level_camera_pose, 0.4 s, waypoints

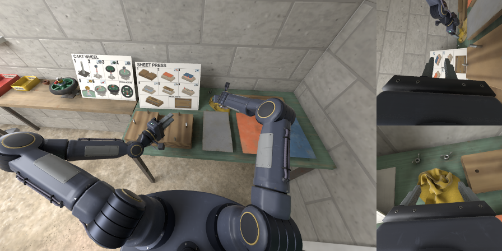R 228 660 721, 12 68 72, 99 0 -17, 94. L -86 523 443, 64 0 77, 0 100 0, 26. Base. Camera 721, 0 80 60, 100 0 0
R557665430512568572599500483094 L478631361564500577500600500026 B500500500

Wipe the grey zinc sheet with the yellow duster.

R558674434513568572599500483094
